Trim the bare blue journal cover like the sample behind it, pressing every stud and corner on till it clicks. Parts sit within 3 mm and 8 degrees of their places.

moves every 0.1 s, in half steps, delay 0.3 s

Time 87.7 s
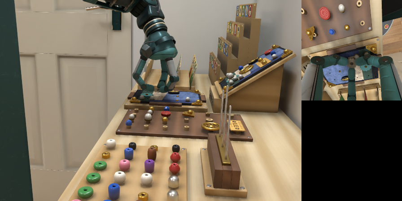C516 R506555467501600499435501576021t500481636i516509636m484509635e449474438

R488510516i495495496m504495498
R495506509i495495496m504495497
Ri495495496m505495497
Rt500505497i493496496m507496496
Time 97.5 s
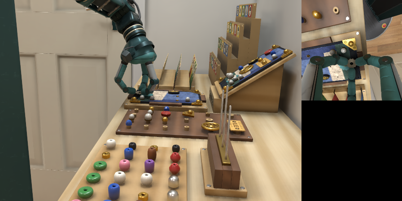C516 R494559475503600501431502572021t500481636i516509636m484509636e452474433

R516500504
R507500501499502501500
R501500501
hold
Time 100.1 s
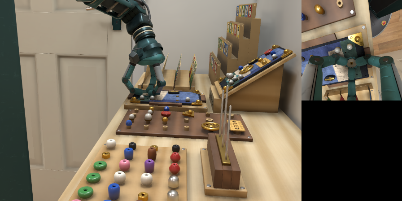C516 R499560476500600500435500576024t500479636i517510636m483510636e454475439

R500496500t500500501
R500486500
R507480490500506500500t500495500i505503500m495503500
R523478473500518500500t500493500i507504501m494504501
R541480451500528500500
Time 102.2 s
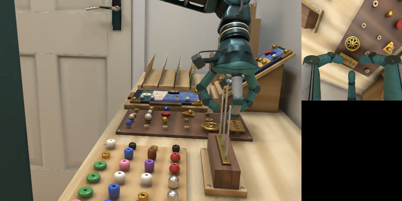C516 R546555419499600501504499600043t500470637i526515636m474515637e487471444

R501502499
hold
hold
hold
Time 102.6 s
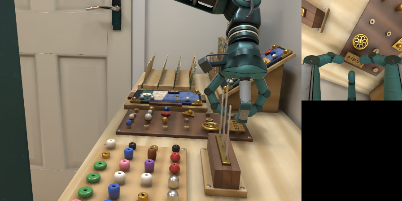C516 R549556415500600500508500600043t500470637i526515636m474515637e492469442

hold
R500512500
R501524501500502500500
R501526501
R501522501
R500516500
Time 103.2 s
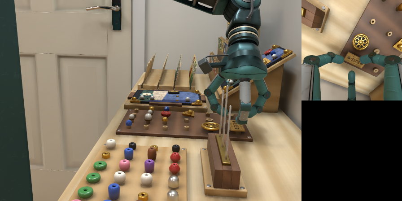C516 R549557415500600500508500600043t500470637i526515636m474515637e492469442

R500508500
hold
R500500500
Rt500504500i498499500m503498500
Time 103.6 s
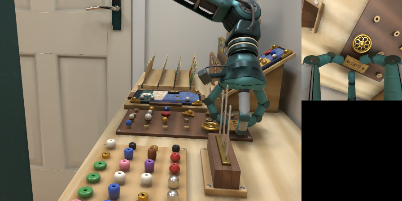C516 R549562416500600500509500600043t500470637i526515636m474515637e497467442

Rt500506500i496498500m505497500
Ri496498500
Rt500504500i496498500m505497500
Rt500498500i496498500
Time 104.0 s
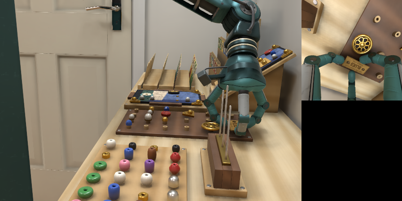C516 R549562416500600500509500600040t500472637i525514636m476514637e497467442

Rt500499499i499499499m501499499
Rt500502498i497498498m504498497
R500502500i496498497
Rt500502499
hold
Ri497498499
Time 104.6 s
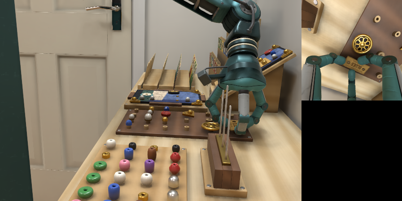C516 R549562416500600500509500600032t500475636i521512636m480511636e497467441

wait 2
R500496500
R500492500
R500486500
R496482504
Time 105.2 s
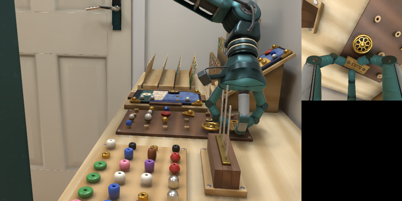C516 R549562415500600500509500600031t500476635i521512636m480511636e497467441

R489478520
R478478537
R466480559
R457486577i497498498
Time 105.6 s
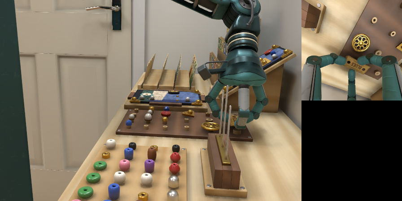C516 R549559416500600500509500600031t500476635i521512636m480511636e494468442

R450490585
R450494585
R451498583
R454502583
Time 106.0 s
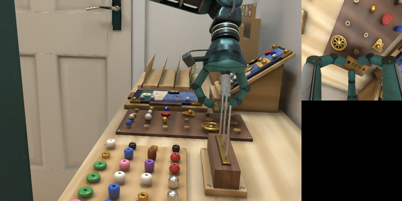C516 R541555430500600500509500600031t500476635i521512636m480511636e483473447

R452504585
R452506582
R459508572
R466510559
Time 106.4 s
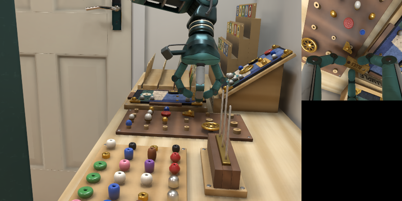C516 R530555448500600499509501600031t500476635i521512636m480511636e472475450

R477510542
R485510527m503499499
R493508516m503499499
R497506509m504499499
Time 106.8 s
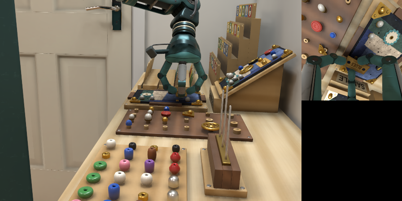C516 R522556462500600499509500600031t500476635i521512636m480511636e468475452

R499502504m504499498
Rm503499498
Ri496499498m504499498
Ri496499498m504499498
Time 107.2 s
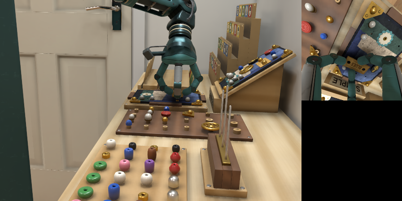C516 R520558465500600500509500600031t500476635i521512636m480511636e469475453

Ri496499498m504499499
Ri496499498m504499499
Ri496499498m504499498
Ri496499498m504499498
Ri496499498m504499498
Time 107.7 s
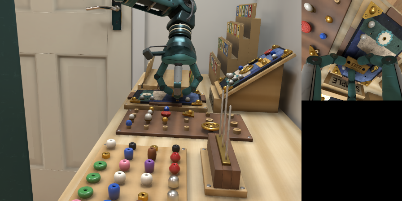C516 R520558465500600500509500600031t500476635i521512636m480511636e469475453

R501506499i496499498m504499498
R501510499i496499498m504499498
R500510500i496499498m504499498
R499508499i496499498m504499498
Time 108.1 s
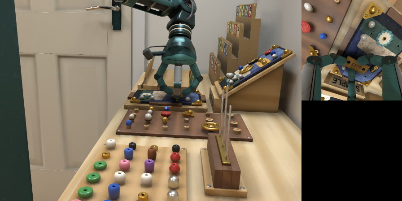C516 R520558465500600500509500600031t500476635i521512636m480511636e469475453

R500508500i496499498m504499498
R500506500i496499498m504499498
Ri496499498m504499498
Ri496499498m504499498
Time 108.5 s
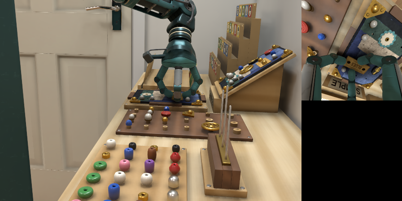C516 R520560465500600500509500600031t500476635i521512636m480511636e469475453

R500500500i496499498m504499498
Ri496499498m504499498
Ri496499498m504499498
Ri496499498m504499498
Ri496499498m504499498
Ri496499498m504499498
Rt500501500i497499499m503499499
Rt500501500i499500500m501500500
Rt500499500i501500500m499500500
Rt500498500i501501500m499501500
Rt500497500i502501500m498501500
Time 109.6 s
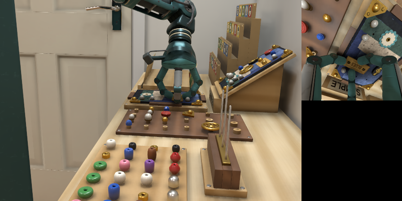C516 R520561465500600500509500600031t500476636i521512636m480511636e470475453

Rt500497500i503502500m497502500
Ri502501500m496502500
Rt500498500
hold
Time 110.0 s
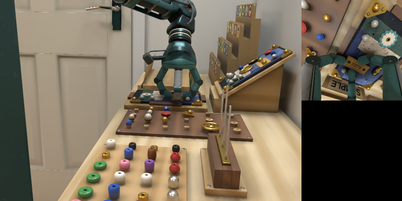C516 R520561465500600500509500600035t500473636i523513636m479512637e470475453

Rt500499501i501501501
hold
R500492500
R500482497499498501500t500504500i497499500m503499500
R503478489502486504500t500509500i492496500m507496500
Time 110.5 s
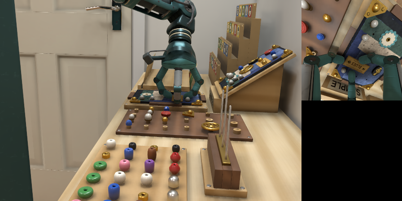C516 R520561465500600500509500600041t500471636i524514636m475514637e470475453

R507478479507472507500t500501499i499499499m501499499
R513480457512456508500t500502499i496498498m504498498
R518484435513444510500t500502500i496498500m504498500
R521490420516438510500m503498501
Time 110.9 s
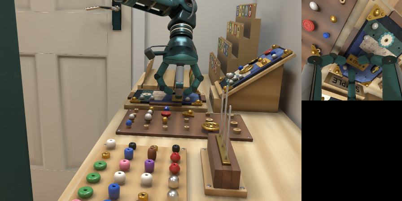C516 R521557464498600501502499600031t500477637i521512637m479512637e468475452

R522498416517440508500t500503501i496498501m503498501
R520504430514448505500t500504500i497498500m503498500
R516508449511456503500t500504500
R509508467510468501500t500501499i497498499m503499499
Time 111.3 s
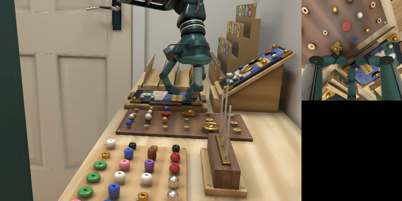C516 R524554450488599510462486592025t500478636i517510637m482510636e463476448

R505508480507478501500t500501500i499500500m501500500
R501506490t500501499i498499499m502499499
R503506494t500501500i501501500m500500501
hold
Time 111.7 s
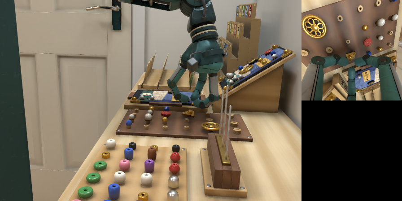C516 R527556440482597515439477576018t500482636i514508636m485508636e463476447

hold
R500500500
hold
hold
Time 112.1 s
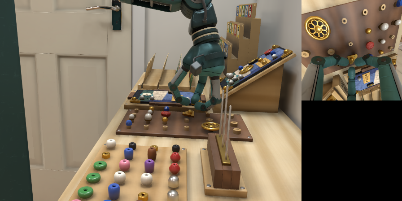C516 R527557439482597515437477574018t500483636i515509636m486508637e464476447

R497510503
R496518504
R496520504
R497518503
R499512501
R499508501
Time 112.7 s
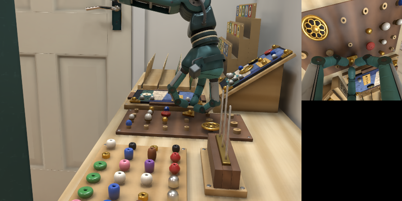C516 R527559439482597515437477574018t500483636i515509636m486508637e464476447

hold
hold
hold
Rt500505500i496498500m505497499
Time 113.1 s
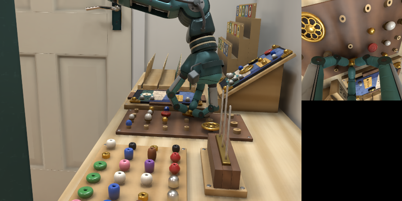C516 R526562440482597515437477574018t500483636i515509636m486508637e465476447

hold
Ri496498500
Rt500504500i496498500m504498500
Ri496498500m504498500
Rt500499500i499499499m501499499
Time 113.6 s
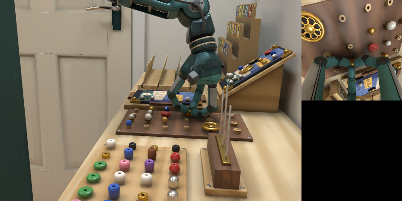C516 R526562440482597515437477574010t500487636i512507636m489506636e465476447

R497502500500498500500t500500498i497499497m502499497
hold
Rt500501499i498499498
Rm502499499
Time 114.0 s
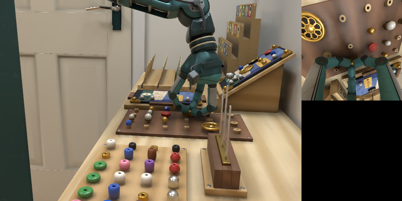C516 R526561440482597515437477574008t500488636i511506637m490506637e465476447

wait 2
R500496500
R500490500
R500486500i499499499
R501482501500504500500
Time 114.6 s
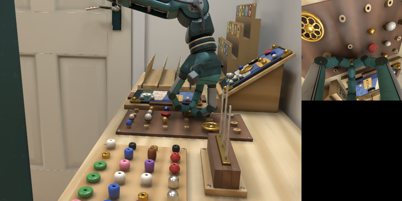C516 R526562440482597515436477573007t500488635i510506636m490506636e465476447

R497484506497516500500
R493486510493530502500
R490488516487548505500
R486490520486562506500
